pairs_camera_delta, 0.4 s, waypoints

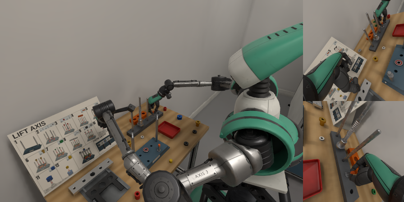R 10 76 1182, 0 85 53, -99 5 -9, 0, tips 15 34 124, 17 56 126, 6 43 70, -10 40 63, -21 40 57. L -188 142 798, -1 85 52, 30 50 -81, 27, tips 16 -18 106, 16 -76 107, 6 -44 74, -10 -41 66, -21 -39 60. Base. Camera 1498, 1 -86 -51

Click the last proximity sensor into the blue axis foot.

R: position x=+0 y=-9 z=-5 rotation rx=+0.2 ry=-0.2 rz=+0.5 grip=-1 thumb thumb_x=+2 thumb_y=+14 thumb_z=-5 index index_x=+1 index_y=-14 index_z=-5 middle middle_x=+0 middle_y=+0 middle_z=-5 ring ring_x=+0 ring_y=+0 ring_z=-4 little little_x=+0 little_y=+0 little_z=-2 | L: position x=+1 y=+0 z=+0 rotation rx=-0.2 ry=-0.3 rz=-0.3 grip=+1 thumb thumb_x=+0 thumb_y=+1 thumb_z=+1 index index_x=+0 index_y=+0 index_z=+0 middle middle_x=+0 middle_y=+0 middle_z=+0 ring ring_x=+0 ring_y=+0 ring_z=-1 little little_x=+0 little_y=+0 little_z=+0 | base forward=+0 left=+0 turn_left=+0.0
